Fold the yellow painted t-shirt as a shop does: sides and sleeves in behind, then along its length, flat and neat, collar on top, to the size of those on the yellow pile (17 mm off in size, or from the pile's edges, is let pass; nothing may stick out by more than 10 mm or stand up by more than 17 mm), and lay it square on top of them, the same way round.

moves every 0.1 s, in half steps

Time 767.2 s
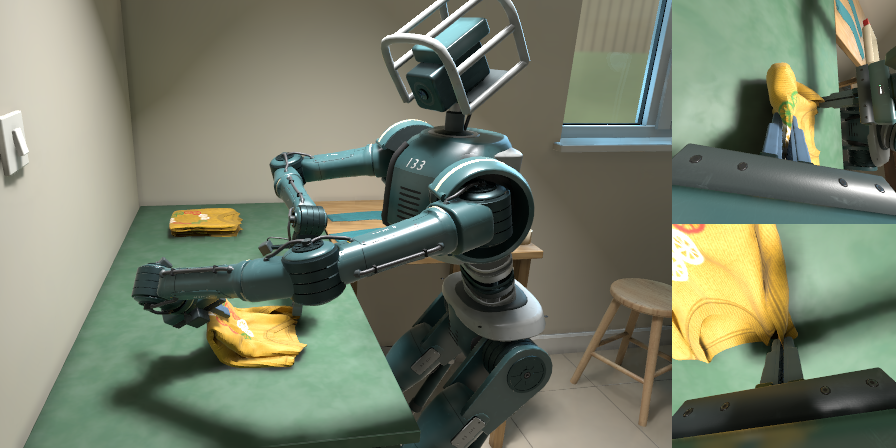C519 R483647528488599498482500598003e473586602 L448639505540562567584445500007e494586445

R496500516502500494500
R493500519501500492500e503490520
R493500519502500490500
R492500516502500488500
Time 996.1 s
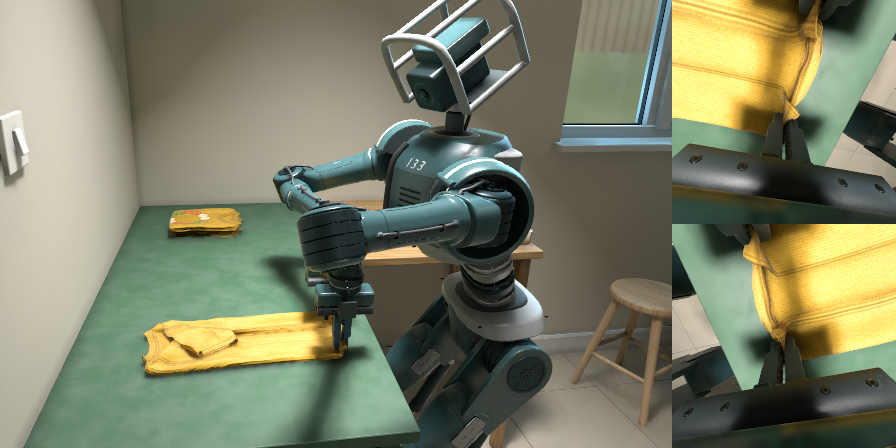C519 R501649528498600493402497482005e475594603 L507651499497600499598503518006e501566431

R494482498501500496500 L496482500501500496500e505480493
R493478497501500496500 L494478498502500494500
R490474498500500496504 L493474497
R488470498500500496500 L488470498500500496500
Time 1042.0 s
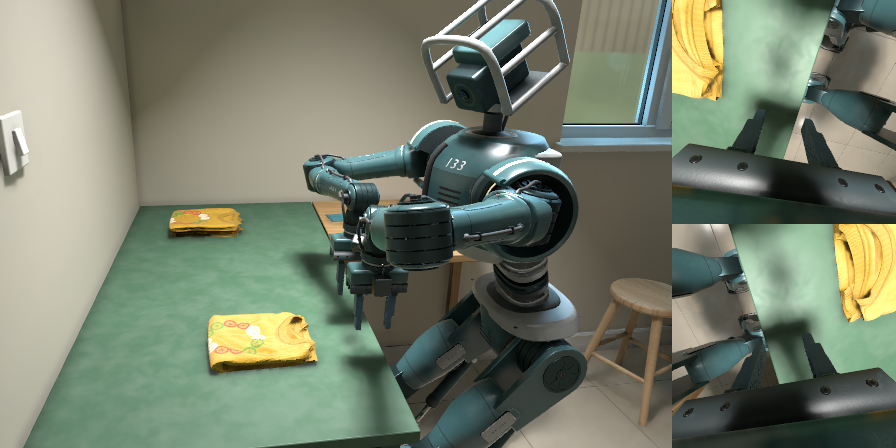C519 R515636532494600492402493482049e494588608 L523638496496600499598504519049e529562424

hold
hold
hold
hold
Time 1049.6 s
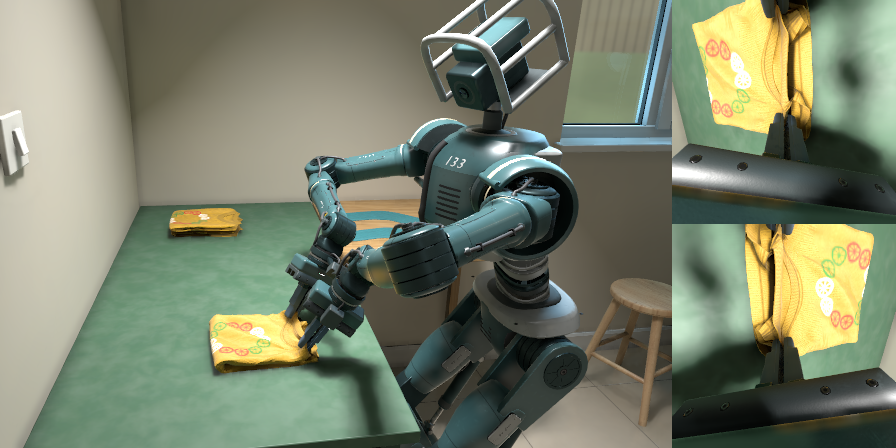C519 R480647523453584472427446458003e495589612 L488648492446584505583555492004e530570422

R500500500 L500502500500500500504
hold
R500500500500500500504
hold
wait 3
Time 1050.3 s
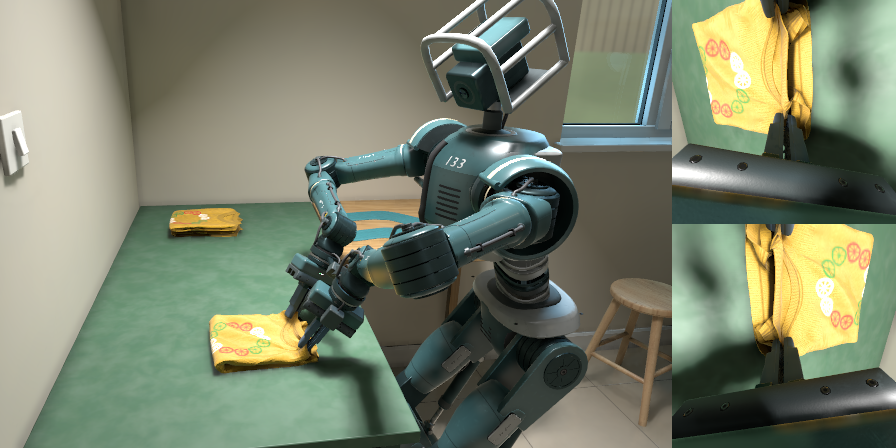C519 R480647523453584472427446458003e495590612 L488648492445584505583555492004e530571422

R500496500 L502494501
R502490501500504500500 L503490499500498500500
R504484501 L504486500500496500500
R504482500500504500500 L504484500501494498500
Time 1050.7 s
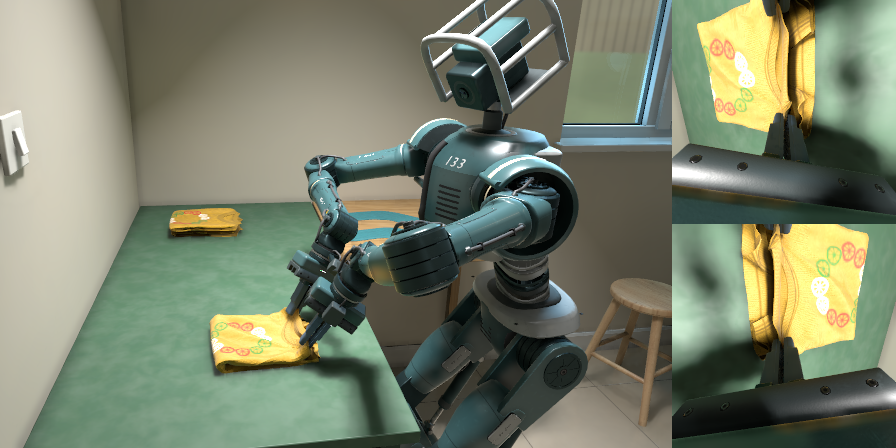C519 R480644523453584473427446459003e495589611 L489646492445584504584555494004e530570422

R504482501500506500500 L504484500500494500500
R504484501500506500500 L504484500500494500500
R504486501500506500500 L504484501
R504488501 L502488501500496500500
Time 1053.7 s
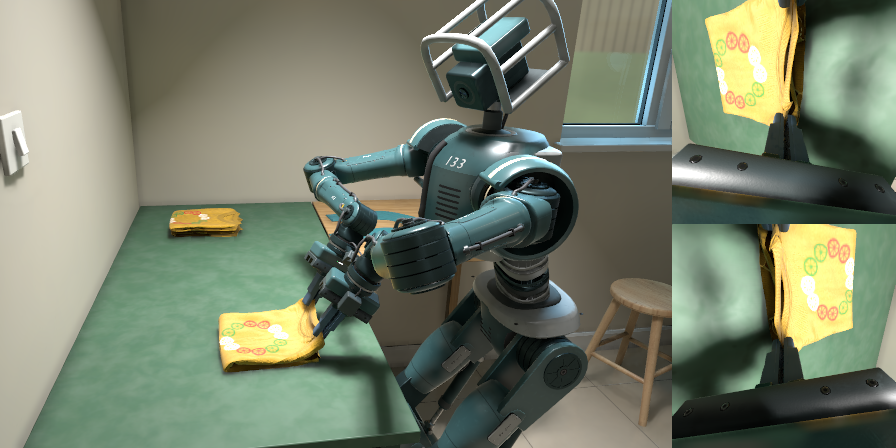C519 R489640525450584477423446466003e495589609 L496642493445584501584555499004e529569423

R507518503499500502500e502506501 L506516502e496510505
R506518502499502502500 L506518502e497514503
R506518500e500506500 L506518502501500503500e497514503
R504518501e503510499 L504518500
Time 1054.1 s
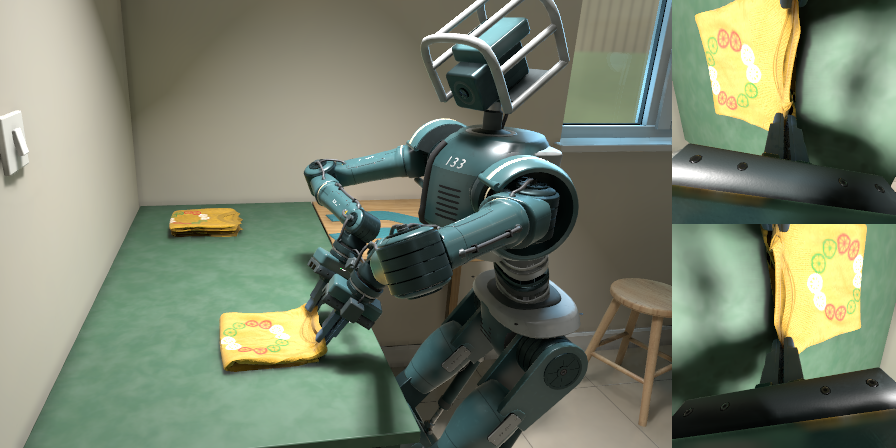C519 R491644525450583477424445466003e495591609 L497646494445583501583555500004e528572424

R504518501 L504518500499498502500
R502516501 L502516501
R502510501499502502500 L502512501
R502506501
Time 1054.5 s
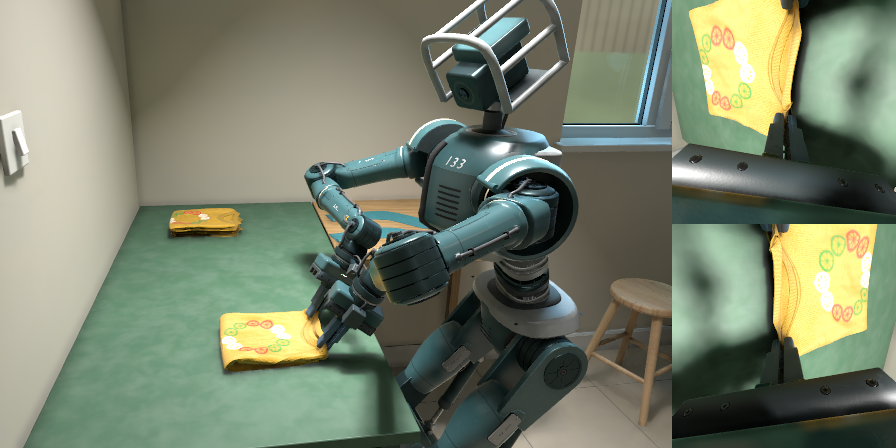C519 R491647525449583478424444467003e496593609 L498649494444583500583556501004e527574425

hold
hold
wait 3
R497500501
hold
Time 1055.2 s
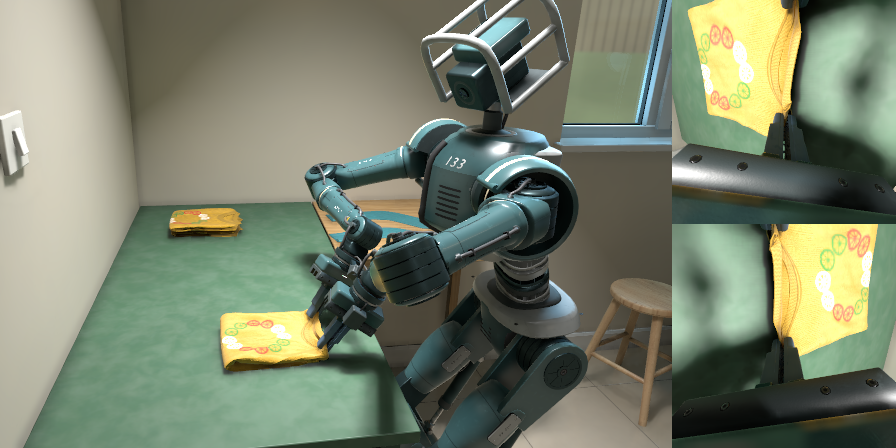C519 R491648525449583478424444467003e496594609 L498649494444583500583556501004e527575424

hold
hold
R496500499500500500510 L498500499500500500510
R494498498500500500515 L494498500500500500514
R494496498 L492496499
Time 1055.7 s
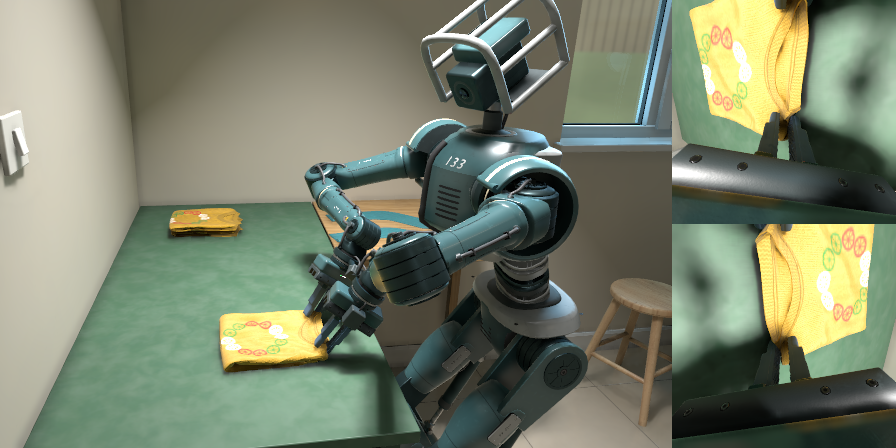C519 R490647525449583478424444467017e496593609 L497649494444583500583556501018e528574424

R494494498500500500511 L494496500500500500511
R494496498 L496496500
R496496499 L496496500
R500498500501500498500 L497498501501500498500
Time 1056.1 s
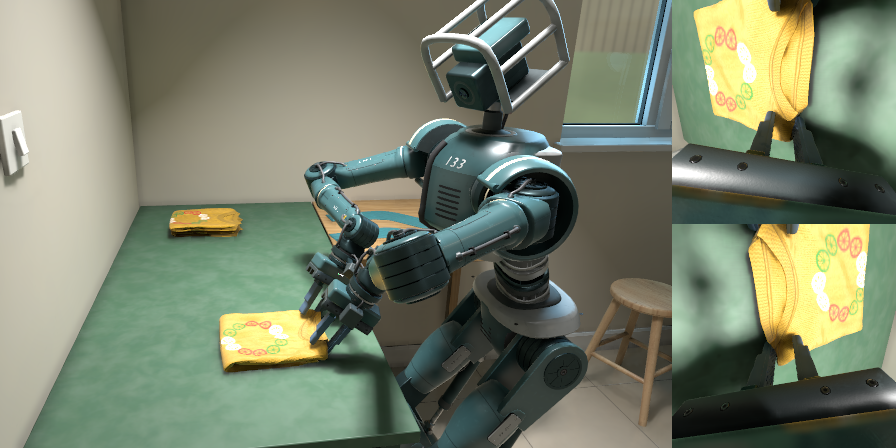C519 R489646525449583478424444467024e495593609 L496648494444583500583556501025e528574424

R504502501501500496500 L504502501500498496500
R508504501502502494500 L508504501500498494500
R512504502502504494504 L513504501500498494504
R516506504503504493500 L517504500499498491500
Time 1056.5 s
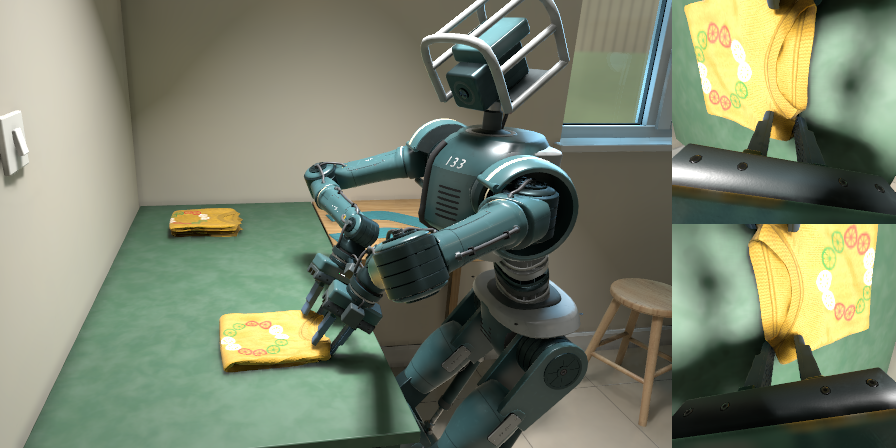C519 R491647525452585480421448468028e495593608 L498649494448585499585552502029e527573425

R519506505504504491500 L518506503500498489500
R519504507504504489500 L518506503500496489500
R519504505504504489504 L521504502500496489503
R521504506504504491500 L523502502500496489500
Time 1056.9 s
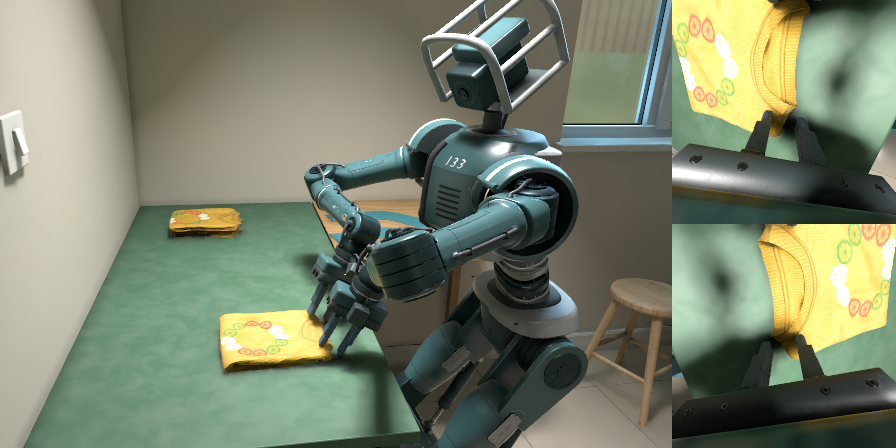C519 R496648527458589484416455469032e495594607 L502650494455589498589545504032e527574425

R523502507504506491500 L523502502500496489500
R525500507504506489500 L525502503500496489500
R524500505504504489500 L525500503500496489500
R519500505504504491500 L521500502500496489500
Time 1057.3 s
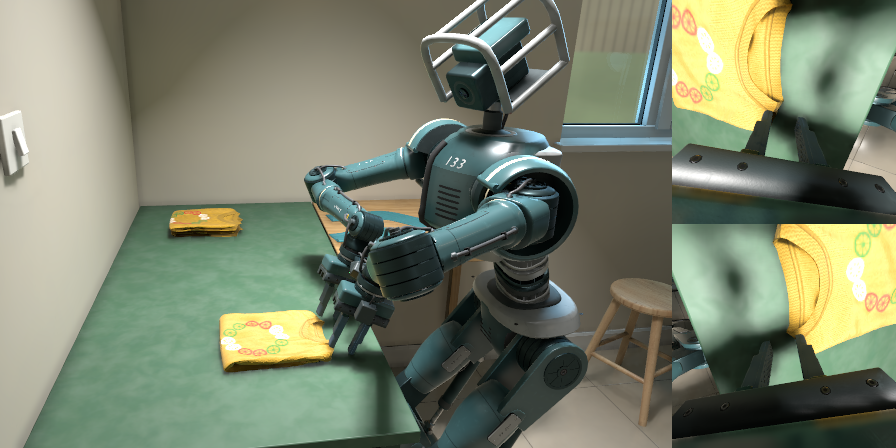C519 R501648528465593488412463471032e495595606 L507650495462593497592538507032e526574426

R513500505504504491503 L515500499502496490504
R507498505502504490500 L509500499502496490500
R502496505500506489503 L505496498502496490500
R500494504499506491500 L503492499501496492500
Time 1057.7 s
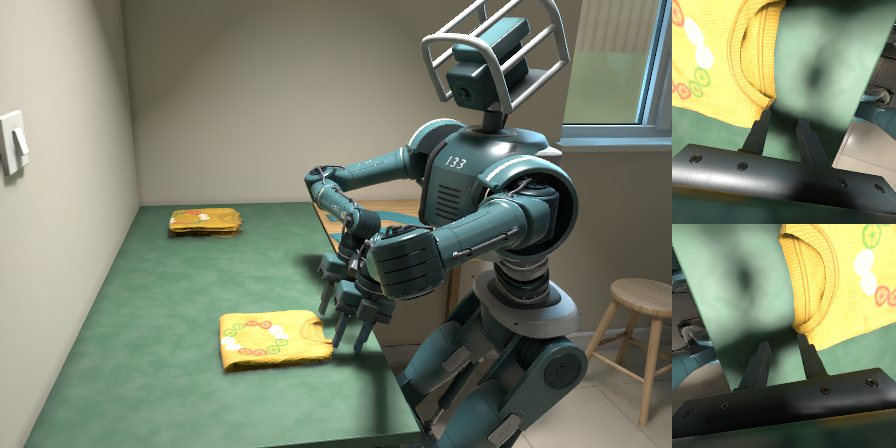C519 R502648529471595490408469474037e496595606 L509649495469595497595531510036e526573426

R500488504501504492500 L501488496501496492500e501482498
R500484504501504492500e497486503 L501484496501496492500
R500480506499504491500 L503482497501496492503
R498476506498506493500 L501478496501496492500
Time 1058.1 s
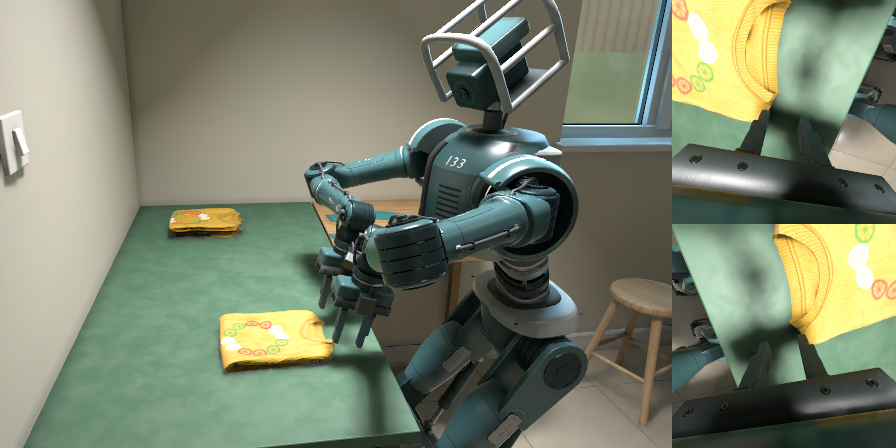C519 R502644530477597491406475477037e495593608 L510646494475597497596525514039e527569425

R500476506499506491503 L502476494501496492500
R498472506499504491500 L502470494500496494500
R498470506498504493500 L502470494500496494500
R499472504498504495500 L501472496500496494500
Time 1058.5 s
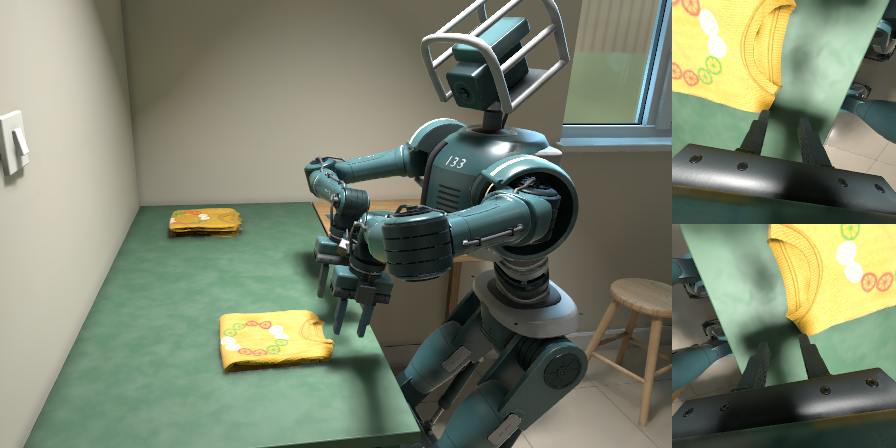C519 R502638532482598490404480480040e495590610 L510640493480598497597520517039e529565423

R500476504498504495500 L501476496500498494500
R500482504500504496500 L501480498
R499486502499502497500 L499486497501498498500
hold
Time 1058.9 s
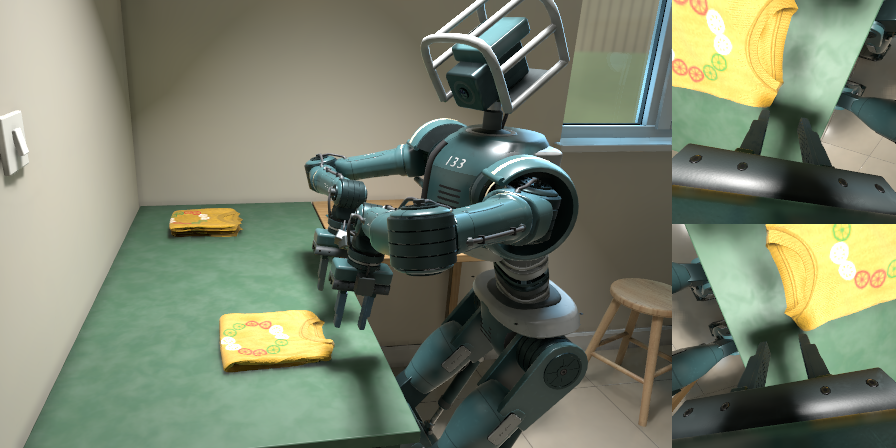C519 R502634532484598490403483482040e495588611 L510636492483598497597517518039e530563422

L500498500
hold
R499500502
R498500499500500500505 L500500500500500500503
R493500497501500498500 L501498498
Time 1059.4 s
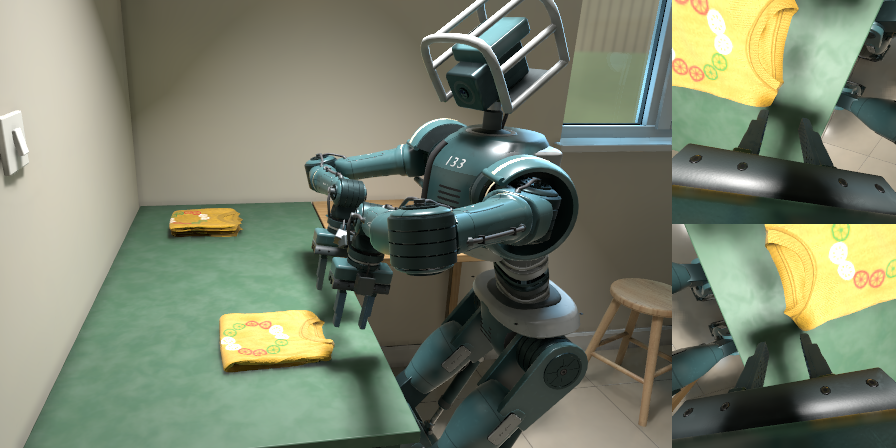C519 R501634532484598490403483482045e495588611 L510636493483598497597517518042e530563422

R483500494501500496510 L500494496
R474500490501500496500 L498490495
R466500487501498496511 L498488493503500499500
R459500484502498494500 L497486490
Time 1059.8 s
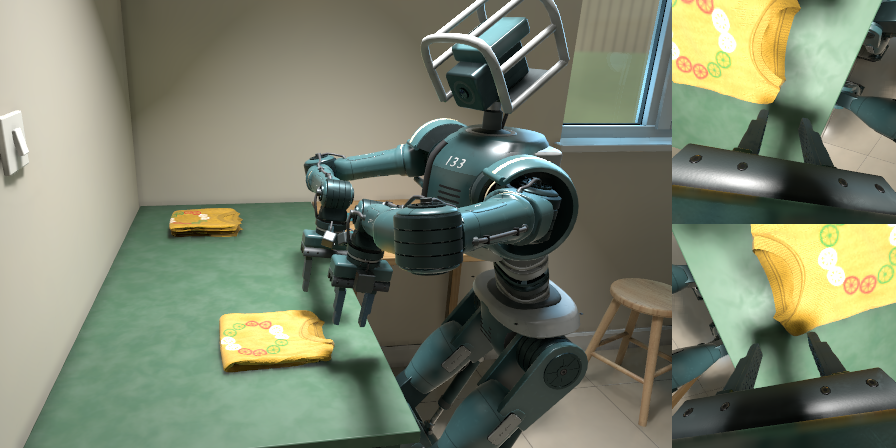C519 R495634530488599491403486481064e494588610 L510633491483599498597517518042e532562421

R453500482501498492511 L498482489503502499503
R453500482500498494500 L498482489503502499500
R456502485502498494509 L497482490503500497500
R459500484502498494500 L497482490
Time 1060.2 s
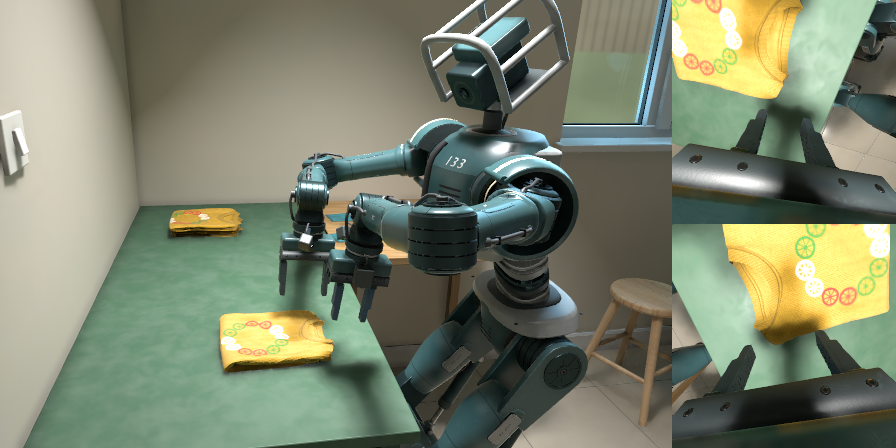C519 R486634526493599492402492480081e493587606 L509629489485599500597515518045e535560418

R461500485502498494507 L498482489501500498500
R465500486502500494500 L500482489503500499500
R466502487502500494506 L498480489503500499504
R466502487501498496500 L498480489503500499500
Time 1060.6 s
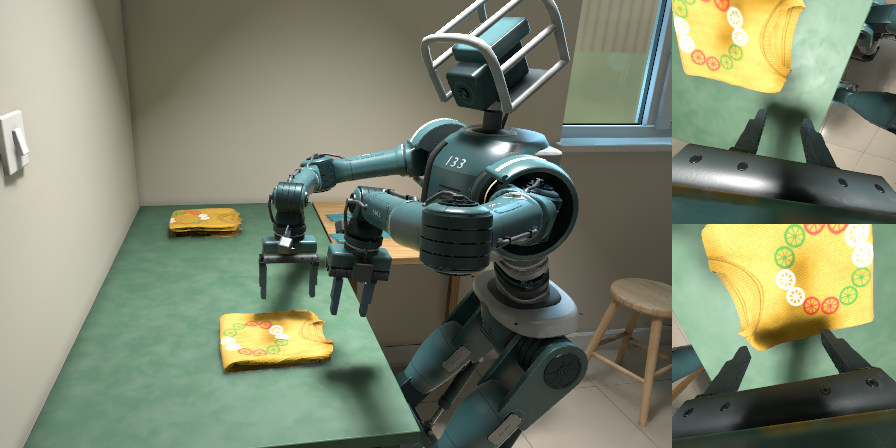C519 R478634523498600494402497479094e492586601 L509625486486599502597514518049e539559415

R468506488501498496506 L497482490503500499504
R470514489504498495500 L498482489503500497500
R470524489504498495504 L498482489
R474530490501498496500 L496482488501500498500
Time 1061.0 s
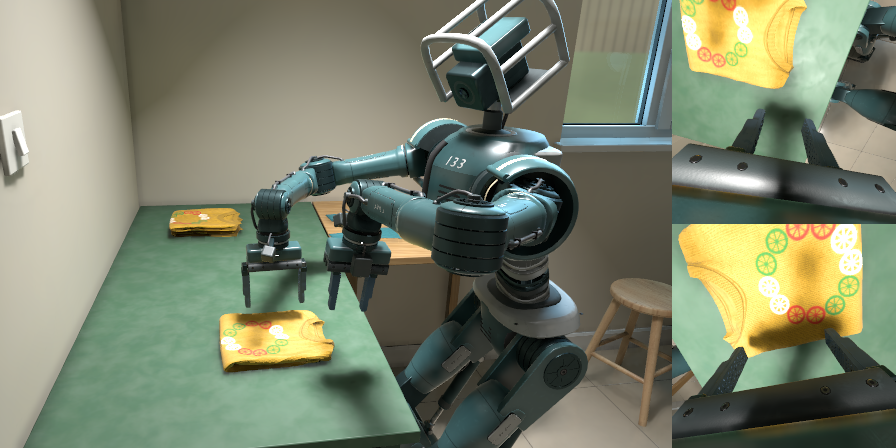C519 R471638520502600496403501477104e492587595 L509621484487599503598512518050e543558413

R479530492501498498500 L497482490503500499500
R489530496 L497482490503500499500
R496528499 L498482489503500499504
R500528500500500500500 L498482489503500499500
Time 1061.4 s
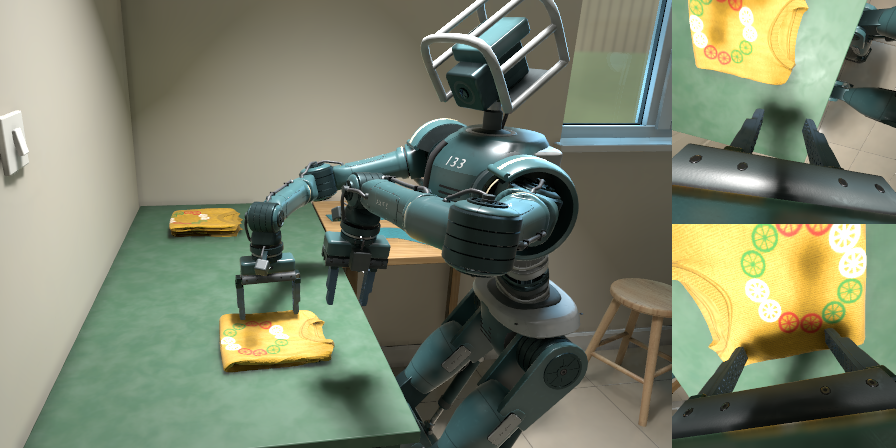C519 R469644519502600496403501477104e492589593 L508617482488599505598511519054e546557411

R500526500 L498482489
R501524498 L497484490501500498500
R500522500 L498486493501500496500e507490498
R500516500 L498490495
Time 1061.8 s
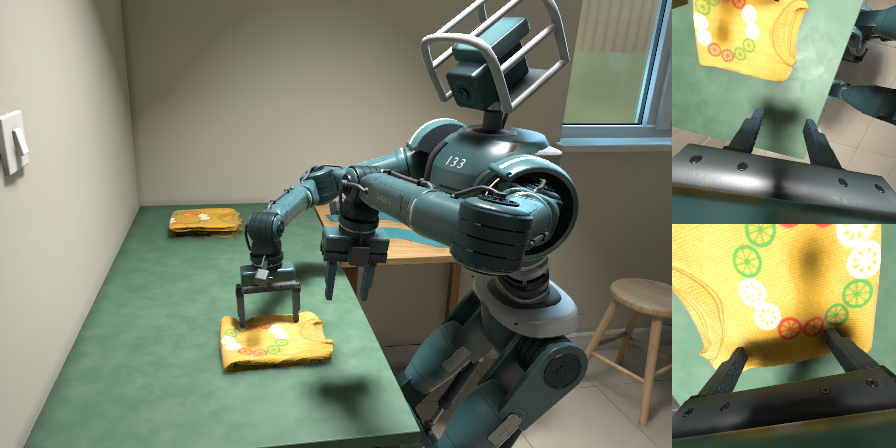C519 R469649519502600496403501477104e493592592 L508614480490599506598509519054e548556410

R502512501 L500492496
R502510501
hold
hold
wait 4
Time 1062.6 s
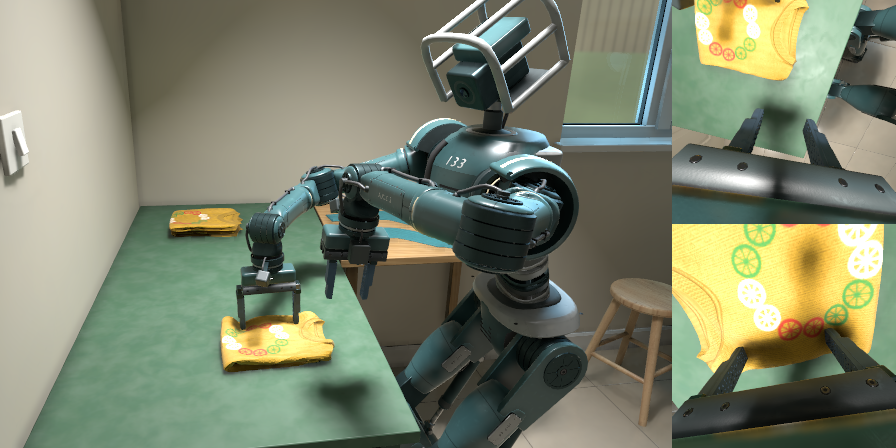C519 R469649519502600496403501477104e493592592 L508613479490599506598509519054e549556410

R502506507 L498500499
R501506515e498496510
R500506522
R499506530
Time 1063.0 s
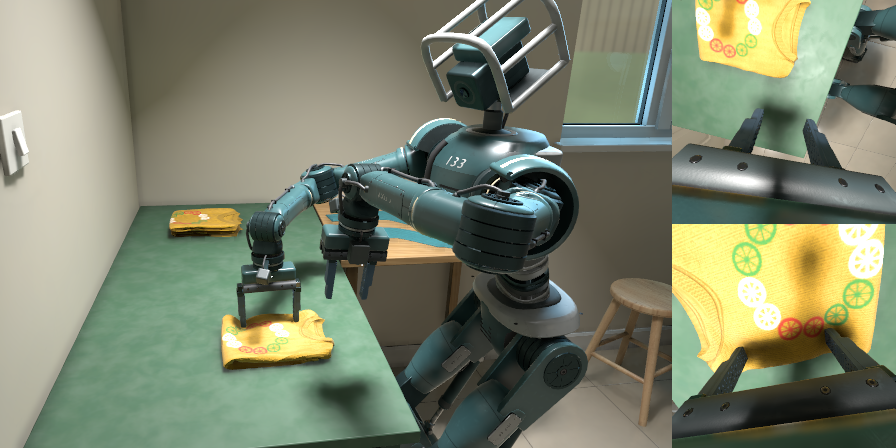C519 R469649522502600496403501476104e493591594 L508613479490599506598509519054e549556410

R499506536
R500506540
R500506545
R500506551
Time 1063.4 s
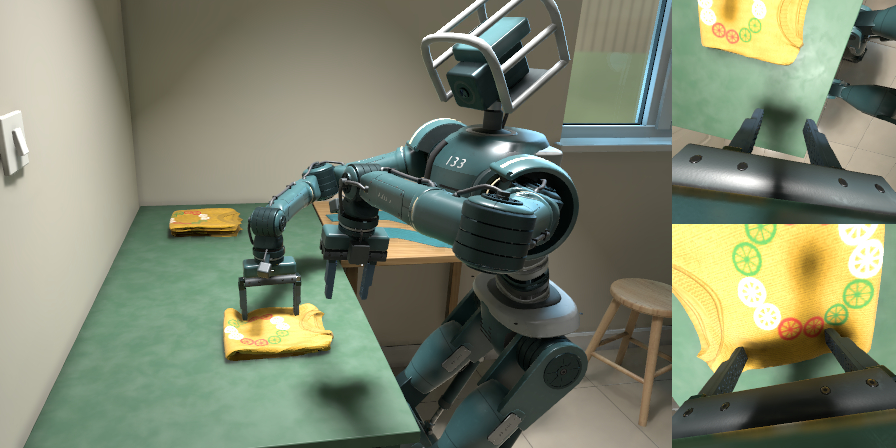C519 R468649530502600496403501476104e494592602 L508613479490599507598509519054e549556410

R499506558
R500506562
R501506565
R499504564
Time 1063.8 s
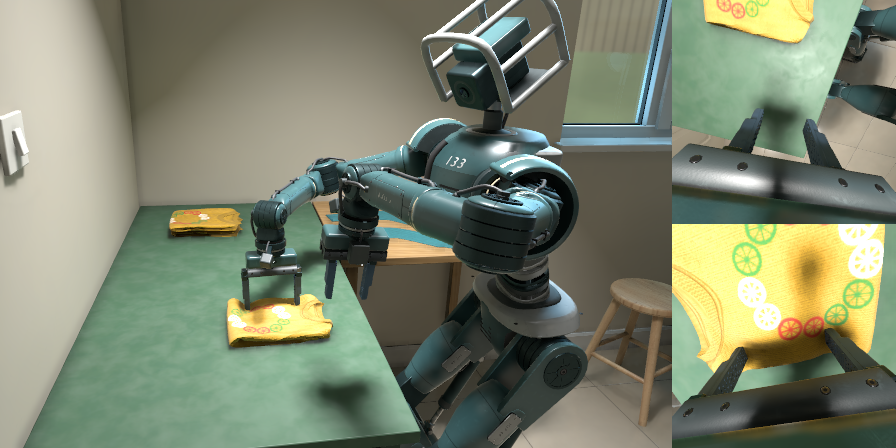C519 R468649542502600496403500476104e496591613 L508613479490599507598509519054e549556410

R500504562
R500506562e516490549
R500506562
R499504564
